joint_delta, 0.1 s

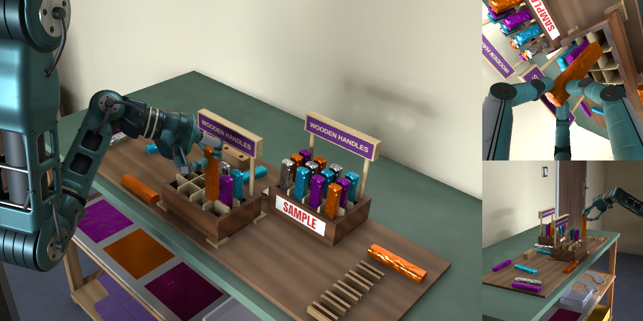R joints -58 -19 138 -60 -79 -87, 362 178 242, 60 33 -72, -74 58 -35, 23, tips 0 -22 152, 12 7 150, -20 12 151. Torso joints 787. Base. Camera 182 -732 834, 23 81 -55, 97 -26 2

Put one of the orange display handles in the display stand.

R510493463495534544485t499518491i495498498m518481487 B500500500
